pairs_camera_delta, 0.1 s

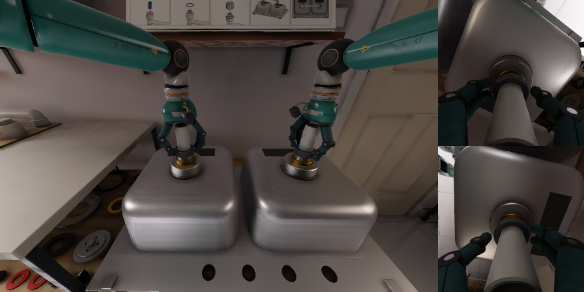R 265 7 443, 0 87 50, -24 -48 84, 65, tips 0 -41 145, 12 40 147, -12 40 147. L -106 6 446, -1 87 50, -89 22 -40, 65, tips 0 41 146, 12 -40 147, -12 -41 147. Base. Head 0 30. Camera 268, 0 -87 -50

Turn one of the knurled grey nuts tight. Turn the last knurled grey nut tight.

R: position x=+0 y=+0 z=+0 rotation rx=+0.1 ry=-4.9 rz=-3.0 grip=+1 thumb thumb_x=+0 thumb_y=+0 thumb_z=+0 index index_x=+0 index_y=+1 index_z=+0 middle middle_x=+0 middle_y=+0 middle_z=+0 | L: position x=+0 y=+0 z=-1 rotation rx=-0.2 ry=-4.9 rz=-2.8 grip=+1 thumb thumb_x=+0 thumb_y=+0 thumb_z=+0 index index_x=+0 index_y=+0 index_z=+0 middle middle_x=+0 middle_y=+0 middle_z=+0 | base forward=+0 left=+0 turn_left=+0.0
